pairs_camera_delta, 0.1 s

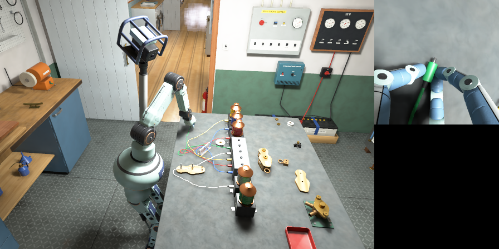R 46 4 2080, 24 37 90, 93 18 -32, 10, tips 0 -26 146, 8 2 148, -4 2 146. Base. Camera 1196, 1 -82 -57

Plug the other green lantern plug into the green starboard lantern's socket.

position x=+2 y=+9 z=+5 rotation rx=-1.2 ry=+0.3 rz=-0.5 grip=+14 thumb thumb_x=+0 thumb_y=+28 thumb_z=-14 index index_x=-36 index_y=-19 index_z=-33 middle middle_x=+31 middle_y=-18 middle_z=-30 | base forward=+0 left=+0 turn_left=+0.0
